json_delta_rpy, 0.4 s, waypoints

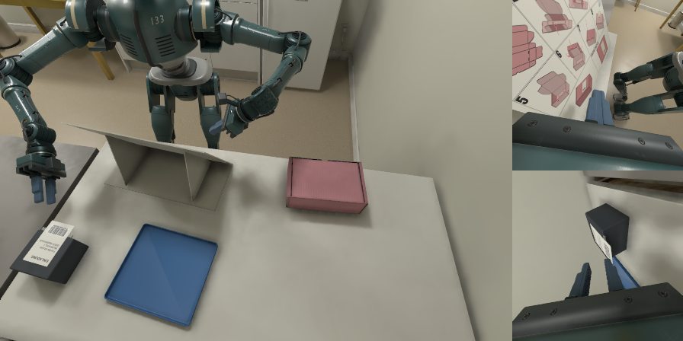R 667 -200 124, 90 34 -29, -33 8 -94, 26. L 421 256 157, -5 -77 -64, -100 6 0, 0. Base. Camera 955 421 738, -55 -3 -83, -4 100 -1

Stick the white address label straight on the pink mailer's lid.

{"right": {"position": {"x": 40.7, "y": 36.7, "z": -44.7}, "rotation": {"roll": -1.9, "pitch": -9.2, "yaw": 0.9}, "grip": 0.14}, "left": {"position": {"x": 0.0, "y": -0.1, "z": 0.0}}, "base": {"forward": 0.0, "left": 0.2, "turn_left": 0.0}}
